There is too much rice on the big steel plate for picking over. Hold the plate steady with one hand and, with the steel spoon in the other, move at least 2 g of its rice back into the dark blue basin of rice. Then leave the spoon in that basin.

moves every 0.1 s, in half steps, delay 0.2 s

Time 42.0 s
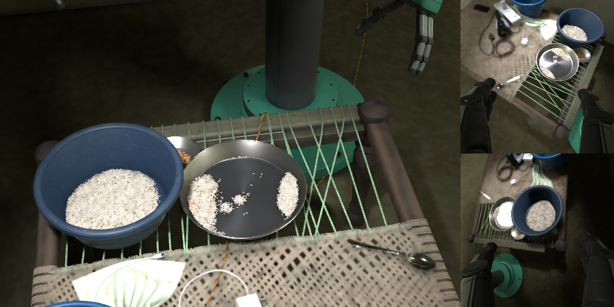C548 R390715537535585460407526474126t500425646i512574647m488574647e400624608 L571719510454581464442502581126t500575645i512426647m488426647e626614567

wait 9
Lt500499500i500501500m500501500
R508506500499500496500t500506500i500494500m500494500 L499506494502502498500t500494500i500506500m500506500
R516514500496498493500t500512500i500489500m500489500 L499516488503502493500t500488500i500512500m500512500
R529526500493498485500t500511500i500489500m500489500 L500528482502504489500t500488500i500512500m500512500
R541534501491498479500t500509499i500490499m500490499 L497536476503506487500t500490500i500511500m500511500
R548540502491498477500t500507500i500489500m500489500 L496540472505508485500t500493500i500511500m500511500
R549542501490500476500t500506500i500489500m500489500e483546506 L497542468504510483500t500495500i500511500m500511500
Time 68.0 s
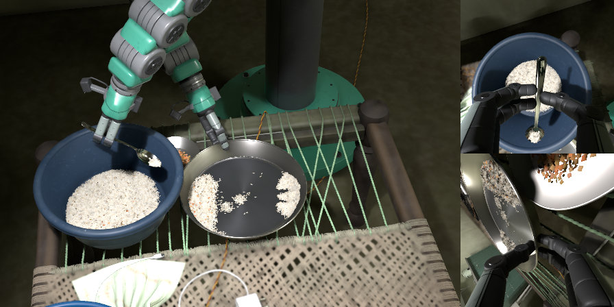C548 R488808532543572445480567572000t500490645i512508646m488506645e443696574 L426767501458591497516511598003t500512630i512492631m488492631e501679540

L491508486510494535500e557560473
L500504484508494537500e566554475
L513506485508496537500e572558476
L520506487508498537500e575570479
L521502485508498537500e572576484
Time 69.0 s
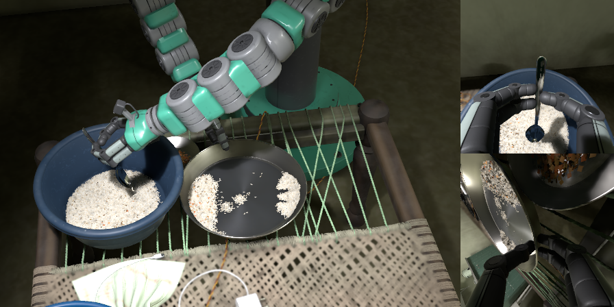C548 R488808532543572445480567572000t500490645i512508646m488506645e443696574 L424768494412548504505501600003t500512630i512492631m488492631e530710529

Le502504498
L500500500
hold
hold
hold
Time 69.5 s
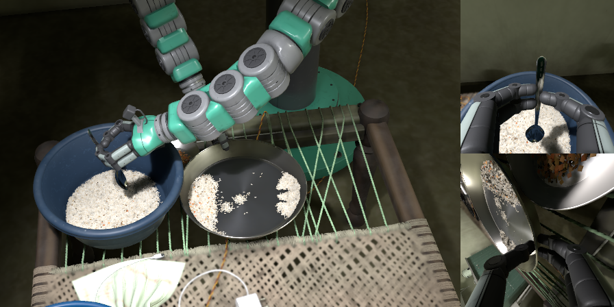C548 R488808532543572445480567572000t500490645i512508646m488506645e443696574 L425768493409541504504500600003t500512630i512492631m488492631e532713528

Rt500503499i500497499m500498499 L500504500496502499500
Rt500499500i500499500m500499500 L498510502492506494500e487486497
Ri500501500m500501500 L499516504487512489500e474472494
R500498500t500499500i500502500m500502500 L499522504480516486500e466468493
R499492504t500498500i500503500m500503500 L497526507478518484500e461470499
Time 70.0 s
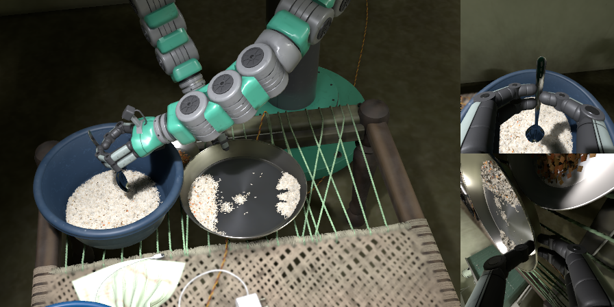C548 R488808532543572445480567572002t500489645i512508646m488506646e443696574 L425770493410544505508504600003t500512630i512492631m488492631e531713528

R496482509t500497500i500503500m500503500 L498526509478518482500e458472503
R493464516t500492500i500509500m500510501 L498528509476518483500e457478508
R494448520t500489500i500512500m500513501 L498528509476520483500
R498434517500500500500 L495528507475520481500
R500422510t500495500m500507500e462442533 L495528507475518481500
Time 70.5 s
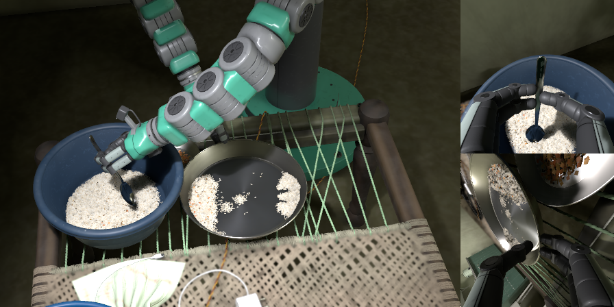C548 R487802535542572445480567572014t500483645i512514646m488513646e439693578 L425777495419558509527522594003t500512630i512492631m488492631e521706528

R501432504e472446514 L498530509478518482500
R501452504m500502500 L498528509478518482500
R500474500 L498528509476518483500
L496526509476520483500
L496528509476520483500
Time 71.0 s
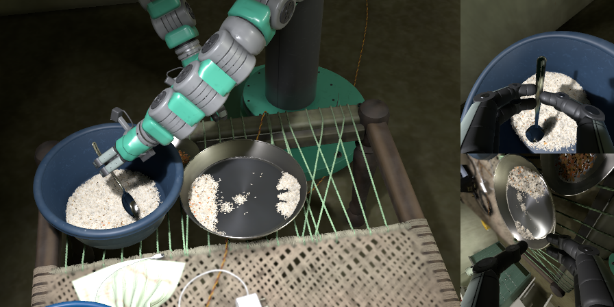C548 R487786537542572445480567572029t500476645i512522647m488522646e431680588 L424786497431572508548536580003t500512630i512492631m488492631e513707532

L496528509476518483500
R500500500 L497530507476516483500
L497534507474514483500
L499540504472508484500
L498544502470504484500
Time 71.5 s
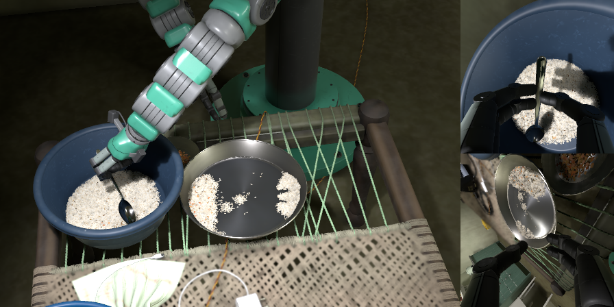C548 R487785537542572445480567572029t500476645i512522647m488522646e430679588 L424794499445583501567543561003t500512630i512492631m488492631e504708538

L498548502470502484500
L498546502470500486500
L500540502475498489500
L502530500480498492500
L500518500487498495500
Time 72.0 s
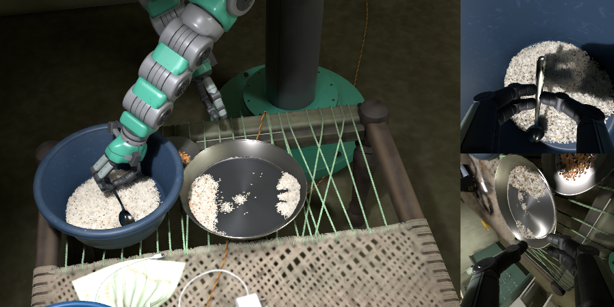C548 R487785537542572445480567572029t500476645i512522647m488522646e430679588 L424807499456588480575548546003t500512630i512492631m488492631e494710548

L500512500493500497500
L498506500496500499500
hold
Li500504498
hold
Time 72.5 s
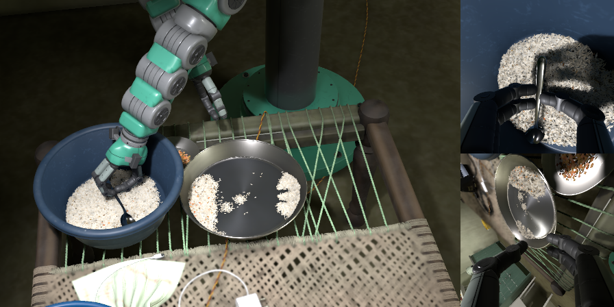C548 R487785537542572445480567572029t500476645i512522647m488522646e430679588 L424811499459587472576549542003t500512630i512492631m488492631e490713554

hold
hold
Lt500496498
Lt500498499i500502499m500502499
Lt500501500i500499500m500499500
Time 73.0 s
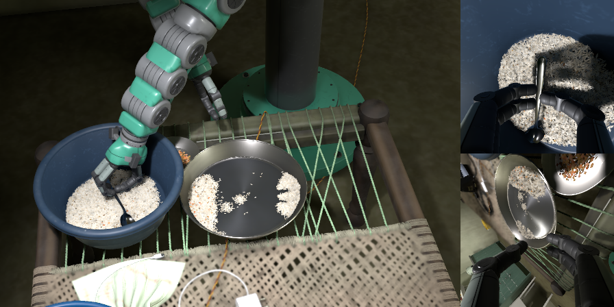C548 R487785537542572445480567572029t500476645i512522647m488522646e430679588 L424811499459587472576549542003t500512630i512492631m488492631e490713554

hold
Lt500502500i500498500m500498500
Lt500503500i500497500m500497500
Lt500504500i500496500m500496500
Lt500508500i500490500m500490500
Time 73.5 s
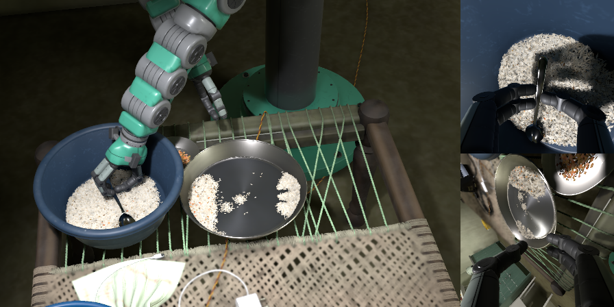C548 R487785537542572445480567572029t500476645i512522647m488522646e430679588 L424811499459587472576549542006t500514630i512491631m488491631e490713554

Lt500512499i500486499m500486499
Lt500513501i500486500m500486500
Lm500490500
Li500495500m500495500
Lt500500499
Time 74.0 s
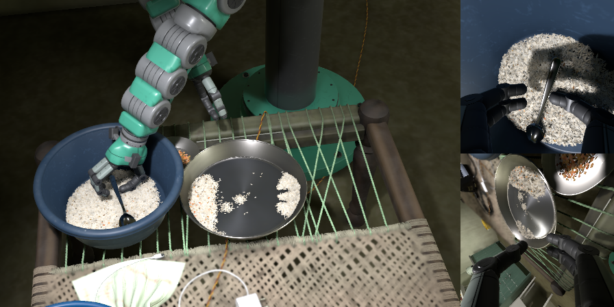C548 R487785537542572445480567572029t500476645i512522647m488522646e430679588 L424811499459587472576549542034t500527631i512476631m488476631e490713554

hold
Lt500498498
hold
hold
L502496502
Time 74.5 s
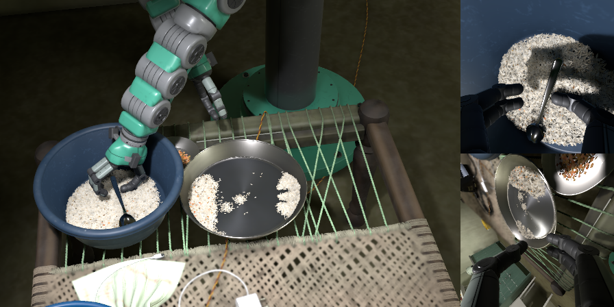C548 R487785537542572445480567572029t500476645i512522647m488522646e430679588 L424811499459587472576549542038t500528629i512473631m488473631e490713554

L505490503
L510482506
L515474511t500500501
L519456510
L525442511
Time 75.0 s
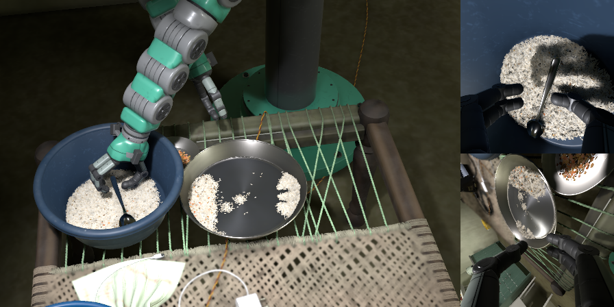C548 R487785537542572445480567572029t500476645i512522647m488522646e430679588 L426808500459587472576549542038t500528629i512473631m488473631e490708553

L533428511
L535412511
L537404508
L535410511
L530428508
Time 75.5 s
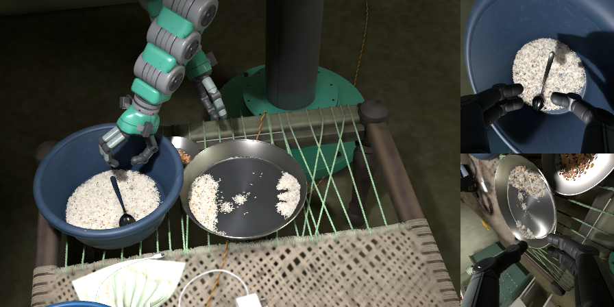C548 R487785537543572445480567572029t500476645i512522647m488522646e430679588 L434788503459587471576550542038t500528630i512473631m488473631e493684551

L519446504
L511472504
L502486500
hold
hold
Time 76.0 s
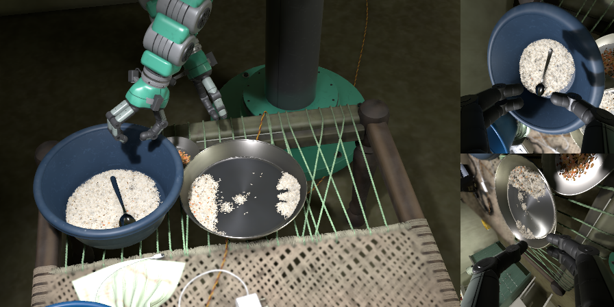C548 R487785537543572445480567572029t500476645i512522647m488522646e430679588 L440773505459587472576549542038t500528630i512473631m488473631e498665553

hold
L500500500
hold
hold
hold
